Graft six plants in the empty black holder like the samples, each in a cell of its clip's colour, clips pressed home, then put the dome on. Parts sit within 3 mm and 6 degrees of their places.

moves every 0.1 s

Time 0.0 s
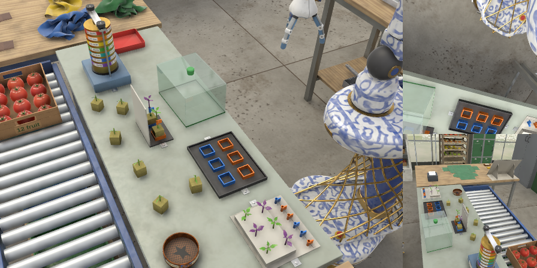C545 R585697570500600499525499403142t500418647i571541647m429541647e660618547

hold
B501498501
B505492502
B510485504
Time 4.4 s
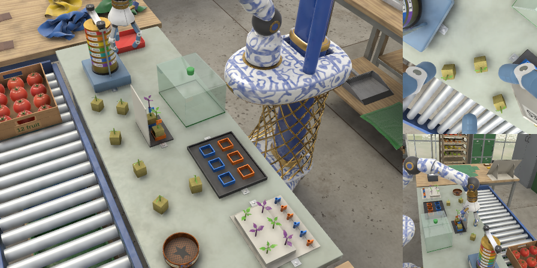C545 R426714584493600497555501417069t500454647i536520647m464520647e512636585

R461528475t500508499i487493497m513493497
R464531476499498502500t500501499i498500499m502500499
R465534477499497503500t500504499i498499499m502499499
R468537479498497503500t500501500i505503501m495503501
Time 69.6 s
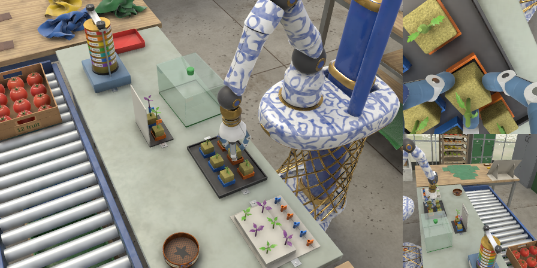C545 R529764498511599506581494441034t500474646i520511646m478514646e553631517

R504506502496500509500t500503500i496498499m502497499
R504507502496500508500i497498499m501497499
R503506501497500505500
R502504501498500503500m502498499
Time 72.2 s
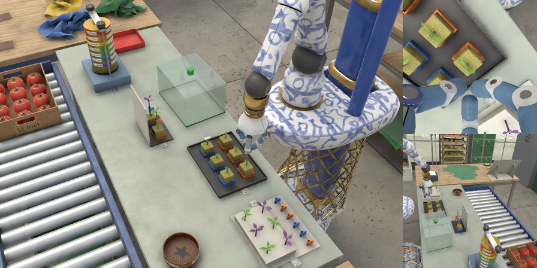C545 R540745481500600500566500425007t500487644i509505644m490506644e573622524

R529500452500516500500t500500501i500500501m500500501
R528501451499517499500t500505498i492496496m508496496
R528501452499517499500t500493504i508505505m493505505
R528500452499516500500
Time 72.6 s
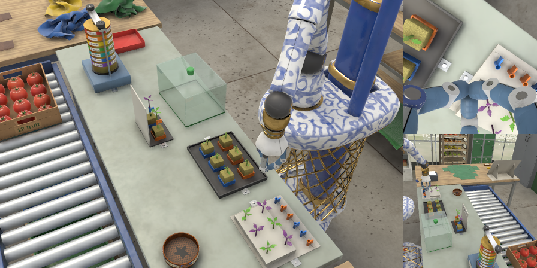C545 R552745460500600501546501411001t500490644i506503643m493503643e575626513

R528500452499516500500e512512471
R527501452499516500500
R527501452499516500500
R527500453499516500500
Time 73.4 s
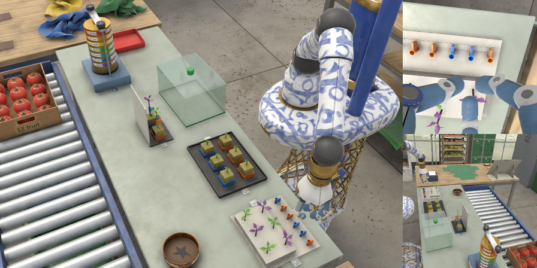C545 R574747420499600501501501400015t500484647i513508647m487508647e586642487

R512536478499509500500
R505536491
R500523499
hold
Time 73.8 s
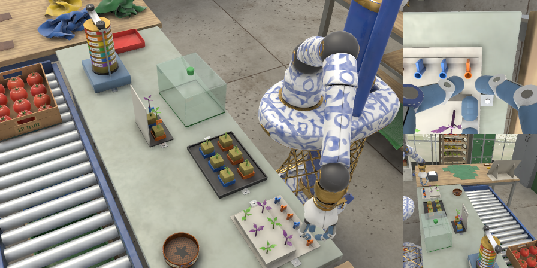C545 R578760413499600501493501400015t500484647i513508647m487508647e587651478

hold
hold
R500500500
hold
R499505501
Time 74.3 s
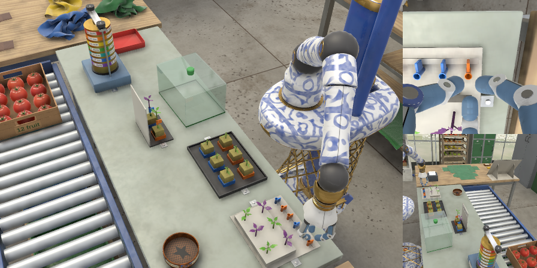C545 R578761414500600500493500400015t500484647i513508647m487508647e587651478

R498514502
R498520502
R499521501
R499517500
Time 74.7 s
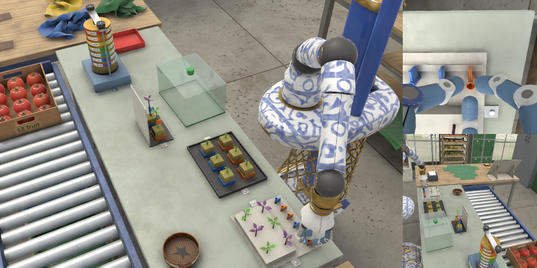C545 R577768414500600500493500400015t500484647i513508647m487508647e586654476

R499513501
R500507500499499500500
hold
hold
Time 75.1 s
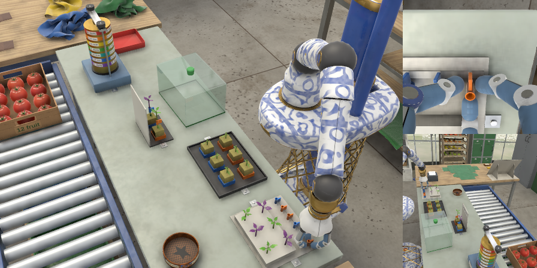C545 R577771414499600500494500400015t500484647i513508647m487508647e586656475

hold
Rt500505500i495497500m504497500
hold
Rt500505500i495497500m505497500
Rt500505500i495497500m505497500
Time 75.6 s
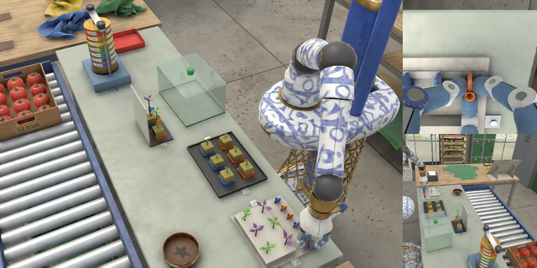C545 R577771414499600500494500400007t500489647i510506648m490506647e586656475

Rt500504497i493496496m506497496
Rt500509495i487493492m512493492
Rt500513492i483490487m517491488
Rm515491490
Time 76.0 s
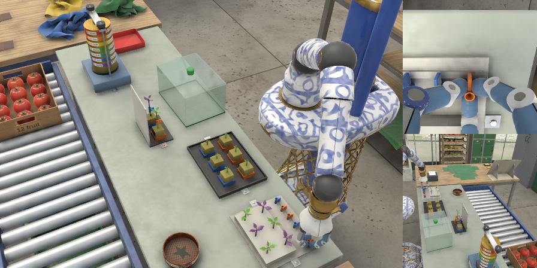C545 R577771414500600500494500400004t500490646i508505647m491505646e586656475

Rt500512493i484491489m515492490
Ri485491490
hold
hold
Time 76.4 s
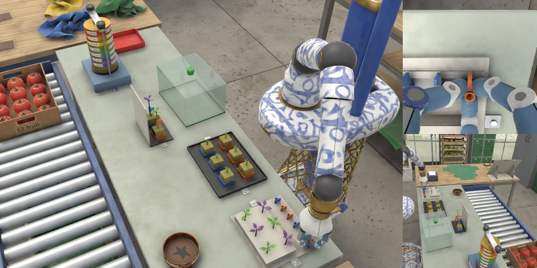C545 R577771414500600500494500400004t500490646i508505646m491505646e586656475

R500493500
R499486501
R496477506500501500500
R492472513500502500500
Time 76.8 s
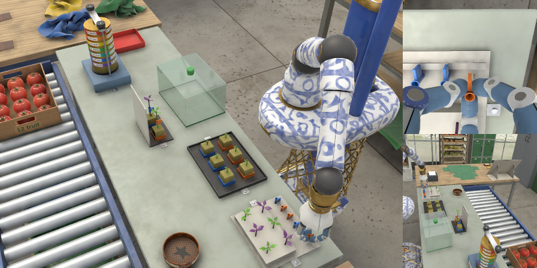C545 R576764416499600499493499400004t500490646i508505646m491505646e586653477

R486470525500502500500
R480471536
R475475544501502500500e493468532
R473479546501502500500e493472532
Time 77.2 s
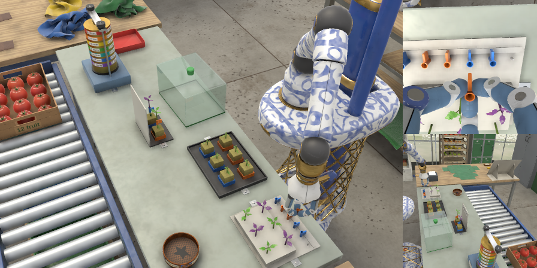C545 R568753432499600499490499401004t500490646i508505646m491505646e583639489

R473484547501502499500e491476532
R472487548501502500500
R472489549501502500500i485490490m514492491
R473491548
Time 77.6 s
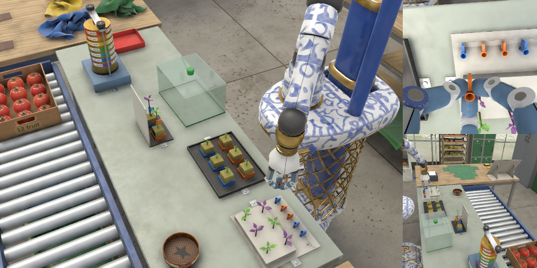C545 R556748452500600499487499401004t500490646i509505646m491505646e580630503

R472492549501501500500
R472494549501502500500
R472496549501502500500
R471497550501502500500
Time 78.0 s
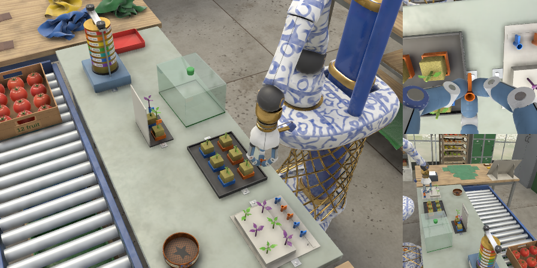C545 R545746473500600499485499401004t500490646i509505646m491504646e576624516

R471498550
R471499550501502501500
R472500549501502501500
R472501549501502500500
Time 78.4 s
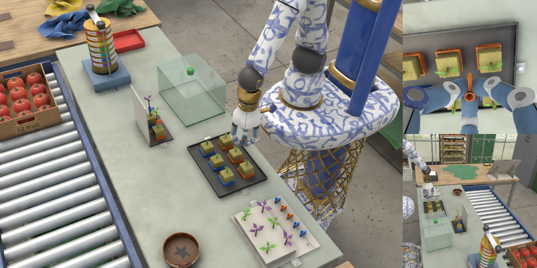C545 R533746494500600499483499402004t500490646i509505646m491504646e574621526

R472504549501502500500
R472506549
R476509542501502501500
R481510532
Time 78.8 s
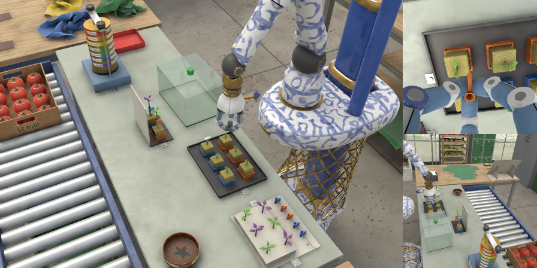C545 R523749512500600499480499402004t500490646i509505646m491504646e570621530

R489507518
R496503507501501500500
Ri485489489
hold
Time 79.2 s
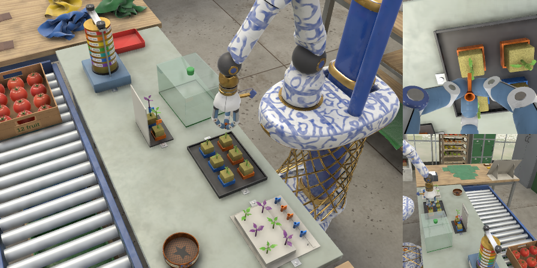C545 R521750516500600500479500402004t500490646i509504646m491504646e567622530

hold
hold
R500501499500497500500
R501503499500492499500
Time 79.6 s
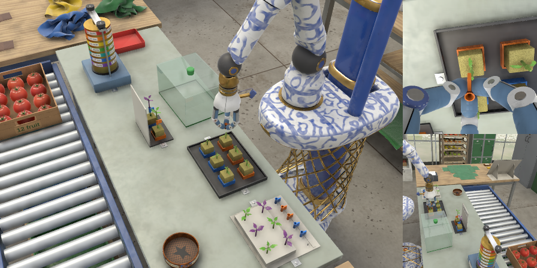C545 R521750515500600500482500402004t500490646i509504646m491504646e567622530

R502504499500489498500e496502495
R502505499500490498500
R502505499
R501505500
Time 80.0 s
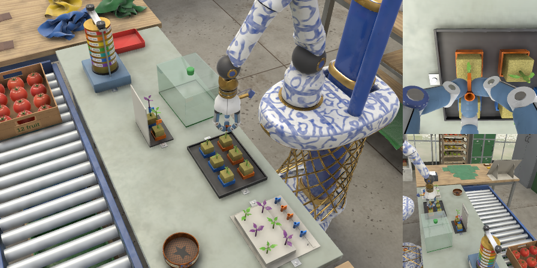C545 R522752515502600500493500400004t500490646i509504646m491504646e565623528

R500506501
R500506500
R500506500
R500505500
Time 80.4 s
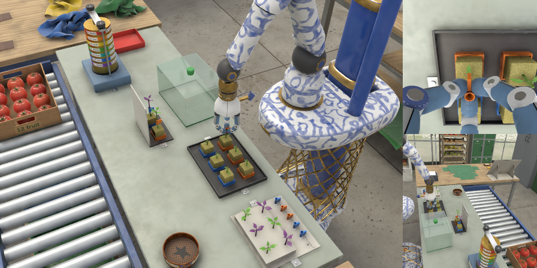C545 R522755515502600500493500400004t500490646i509504646m491504646e563624527

R500505500
R500504500
R500504500
R500504500
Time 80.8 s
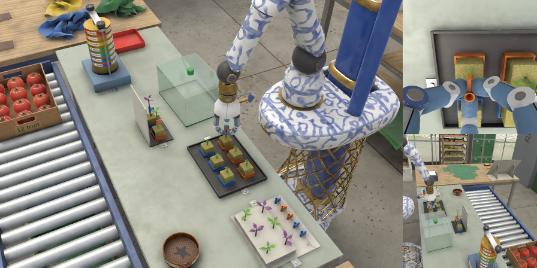C545 R522757515502600500493500400003t500490646i509504646m491504646e561625526

R500505500
R501506500
R501507500
R501508500500499499500
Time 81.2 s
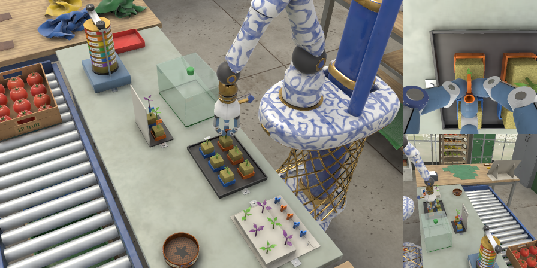C545 R522758515502600500493500400003t500490646i508504645m492504645e560625526

R500500500500500500500m513493493
R500499500500500500500i484492491m514493492
hold
hold
hold
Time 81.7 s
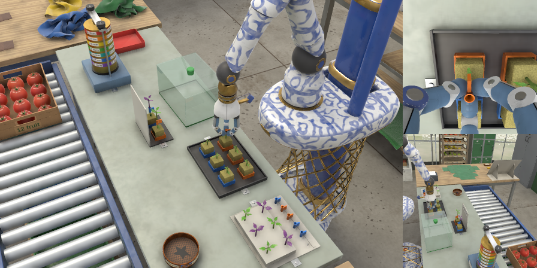C545 R522757515502600500493500400003t500489646i508504646m492504645e561625526

hold
R501498501t500510495i486492492m512493493
R501497501t500504498i494497497m505497497
R501497500t500499500i500500499m499500500
R500497500i501501500m499501500
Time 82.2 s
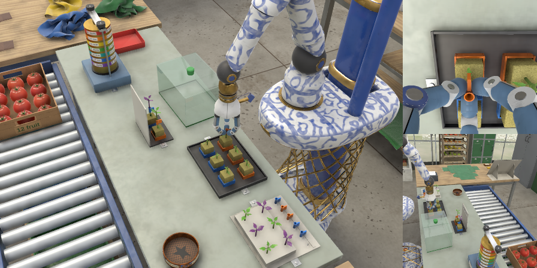C545 R522757515502600500493500400006t500488646i509505647m491504645e561625526

Rt500499500m499501500
Rt500498500i501501500m499501500
Rt500497500i502501500m498501500
Rt500498499i502501499
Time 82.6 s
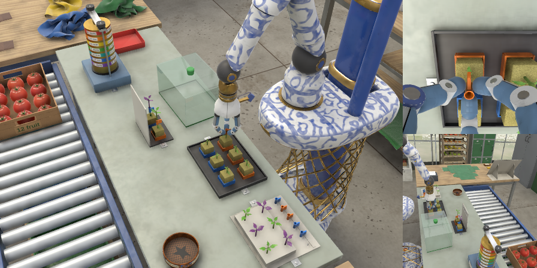C545 R522756515502600500493500400010t500486646i511506647m489506646e562625527

hold
hold
R503482494500501500500t500501500
R507466487500502500500
